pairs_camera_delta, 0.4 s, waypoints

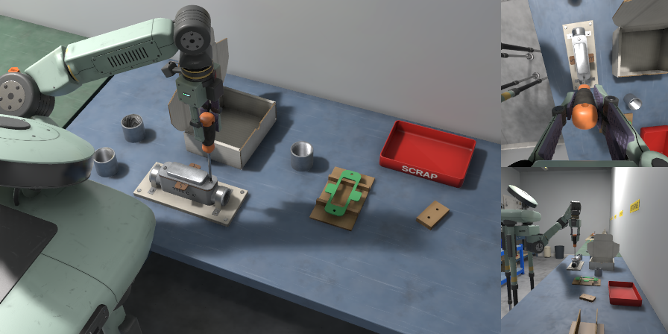R -95 -83 1479, 5 69 72, 53 -63 57, 31. Base. Camera 1249, -5 -69 -72

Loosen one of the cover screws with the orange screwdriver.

position x=-1 y=-1 z=-3 rotation rx=+1.1 ry=+16.2 rz=+17.1 grip=-31 | base forward=+0 left=+0 turn_left=+0.0
